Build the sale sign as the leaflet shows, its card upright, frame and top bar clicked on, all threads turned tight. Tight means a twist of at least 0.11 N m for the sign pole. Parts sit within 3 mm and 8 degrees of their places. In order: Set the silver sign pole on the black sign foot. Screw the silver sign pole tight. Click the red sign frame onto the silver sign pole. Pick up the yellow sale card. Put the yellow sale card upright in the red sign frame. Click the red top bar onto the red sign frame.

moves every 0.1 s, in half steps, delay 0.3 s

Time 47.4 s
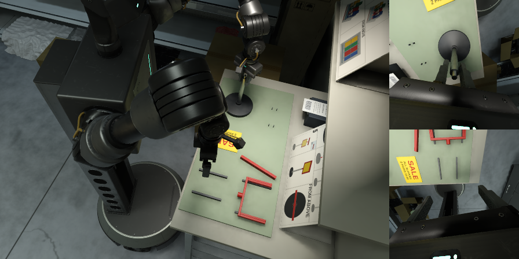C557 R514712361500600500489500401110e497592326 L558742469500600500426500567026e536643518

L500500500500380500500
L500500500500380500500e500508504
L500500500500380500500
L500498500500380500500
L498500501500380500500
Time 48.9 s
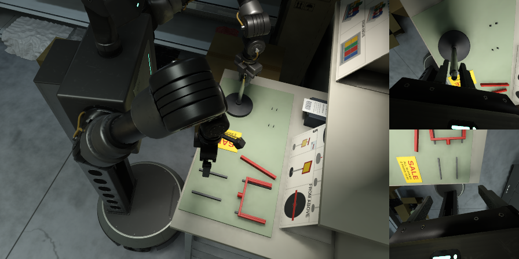C557 R514712361500600500489500401110e497592326 L558741469500600500570500429026e536648521

L498500501501380502500e500490496
L500498500501380502500
L499498498500380500500e500502500
L500500500500380500500
L500500500500380500500
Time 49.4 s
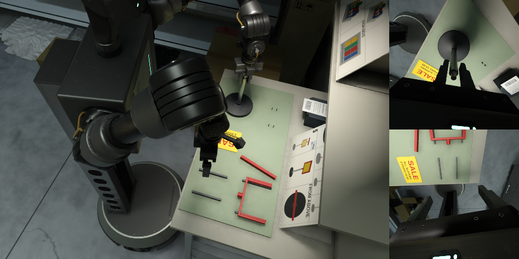C557 R514712361500600500489500401110e497592326 L558742469500600500597500524026e537649520

L500500500500380500500e501508502
L500500500500404500500
L498500501500448500500
L498500501500484500500
hold
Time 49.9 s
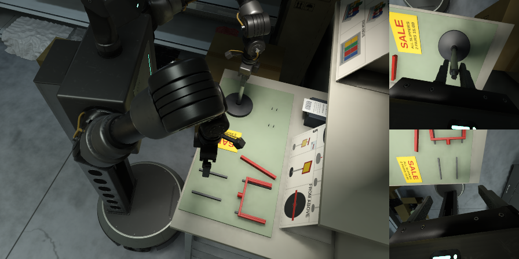C557 R514712361500600500489500401110e497592326 L558741469500600500530500595026e537650521

L500500500500500500474
hold
hold
hold
L500500500500526500500
